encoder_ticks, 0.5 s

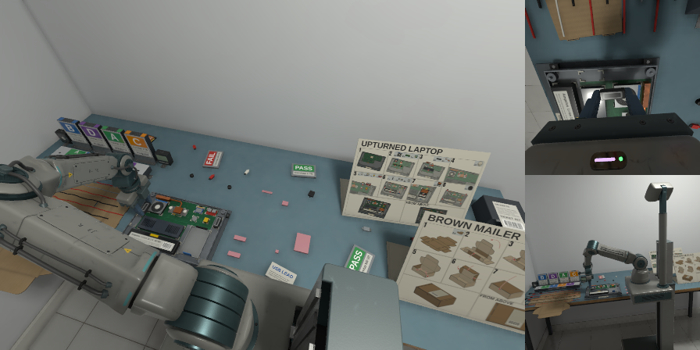R joints 0 64 -49 99 63 49 99, 500 -294 64, 0 -1 -100, 4 -100 1, 45. Torso joints 605. Base. Head -74 49. Camera -55 75 814, 18 -64 -75, -96 -27 0
2045,2774,1489,3174,2762,2607,3177,45,605,0,0,2048,1201,2602

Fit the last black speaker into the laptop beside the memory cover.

1992,2783,1500,3166,2771,2604,3264,41,605,0,0,2048,1202,2602
